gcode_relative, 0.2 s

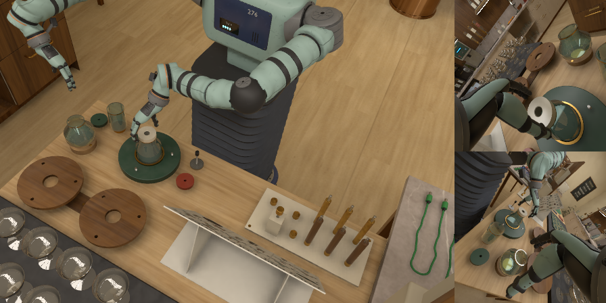R 431 -427 235, 1 0 -100, 21 98 1, 81, tips 13 -10 103, 18 89 104, 3 90 105. L 401 -136 149, -1 1 -100, -98 22 1, 70, tips 13 3 105, 18 -80 105, 4 -81 105. Base. Camera 1005 438 1115, -56 -26 -79, -51 85 8

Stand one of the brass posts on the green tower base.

T2 G91 G1 X6.4 Y17.3 Z20.1 A0.0 B0.0 C1.9 S50.2
T2 M100 (thumb) 0.1 -5.2 0.2
T2 M100 (index) 0.0 6.4 0.1
T2 M100 (middle) 0.0 6.0 0.0
